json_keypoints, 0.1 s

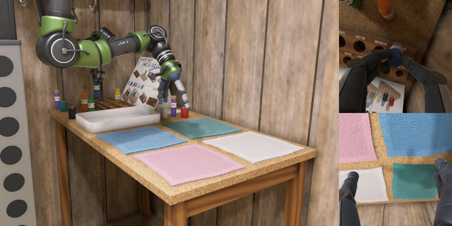R 399 -280 948, 17 0 -98, 0 100 0, 126, tips 0 -75 146, 12 74 147, -12 74 147. L 407 446 955, -14 -7 -99, -14 99 -5, 12, tips 0 16 145, 12 -13 147, -12 -14 146. Base. Camera -261 -1185 1167, 56 80 -22, 82 -58 1
{"right": {"points": [378.4, -280.1, 1066.2, 399.4, -353.2, 948.1, 399.1, -207.1, 948.0], "thumb": [0.0, -74.9, 145.6], "index": [11.5, 73.6, 146.7], "middle": [-11.5, 73.7, 146.7]}, "left": {"points": [423.7, 454.4, 1073.9, 404.9, 461.4, 954.6, 409.4, 430.0, 956.2], "thumb": [0.0, 15.5, 145.1], "index": [11.5, -12.9, 146.7], "middle": [-11.5, -13.9, 146.2]}, "base": [0.0, 0.0, 0.000]}

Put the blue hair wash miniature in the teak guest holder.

{"right": {"points": [378.3, -280.2, 1066.2, 399.3, -353.1, 948.0, 399.1, -207.0, 948.1]}, "left": {"points": [474.1, 447.1, 1071.1, 456.4, 449.0, 952.0, 457.1, 428.7, 953.3], "thumb": [0.0, 3.6, 140.1], "index": [11.5, -1.2, 142.6], "middle": [-11.5, -5.1, 143.1]}, "base": [0.1, 0.0, 0.000]}
